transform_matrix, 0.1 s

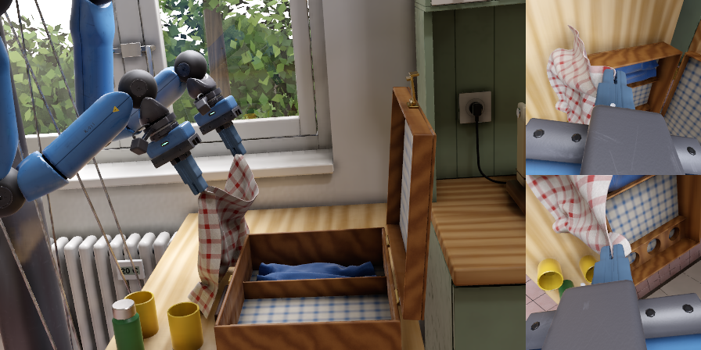R 374 -64 269, 43 3 -90, 90 -3 43, 2. L 384 190 270, 42 -1 -91, 91 -4 42, 2. Base. Camera 849 -1267 659, -26 92 -28, 97 24 -10
right matrix: 0.018 0.901 0.433 0.374 0.999 -0.032 0.026 -0.064 0.037 0.432 -0.901 0.269; gripper: 0.002
left matrix: 0.039 0.908 0.417 0.384 0.999 -0.037 -0.013 0.190 0.004 0.418 -0.909 0.270; gripper: 0.002
base: 0.000 0.000 0.000

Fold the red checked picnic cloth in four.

right matrix: 0.018 0.901 0.433 0.374 0.999 -0.032 0.025 -0.064 0.036 0.432 -0.901 0.269; gripper: 0.004
left matrix: 0.040 0.907 0.419 0.384 0.999 -0.037 -0.014 0.190 0.003 0.419 -0.908 0.270; gripper: 0.000
base: 0.000 0.000 0.084
